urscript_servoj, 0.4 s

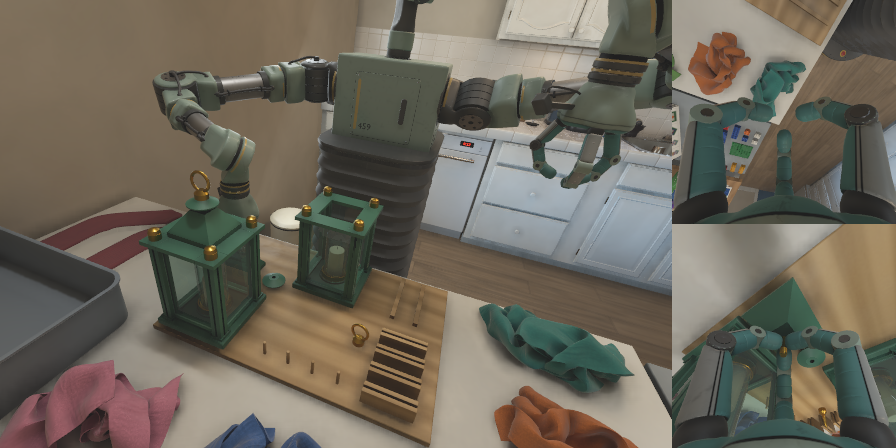R joints 82 45 -100 113 -129 94 105, 443 -213 74, 0 0 -100, -44 90 0, 6, tips 0 -11 133, 9 5 133, -10 6 133. L joints 137 68 -112 115 -112 128 -124, 369 370 361, -1 0 -100, -56 -83 0, 29, tips 0 23 133, 19 -11 133, -20 -11 133. Torso joints 393. Base. Camera 963 186 530, -83 -27 -50, -36 93 9
servoj([1.4347, 0.7924, -1.7379, 1.9697, -2.2590, 1.6332, 1.8372]) # right
rq_move(244) # right
set_thumb([0.000, -0.011, 0.133]) # right
set_index([0.009, 0.005, 0.133]) # right
set_middle([-0.010, 0.006, 0.133]) # right
servoj([2.3838, 1.1878, -1.9575, 2.0090, -1.9508, 2.2423, -2.1622]) # left
rq_move(203) # left
set_thumb([0.000, 0.023, 0.133]) # left
set_index([0.019, -0.011, 0.133]) # left
set_middle([-0.020, -0.011, 0.133]) # left
set_torso([0.393])
set_base([0.000, 0.000, 0.0000])

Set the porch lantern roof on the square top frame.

rq_move(255) # right
set_thumb([0.000, 0.002, 0.123]) # right
set_index([-0.008, -0.004, 0.118]) # right
set_middle([0.007, -0.004, 0.118]) # right
set_base([0.000, 0.000, 0.0003])
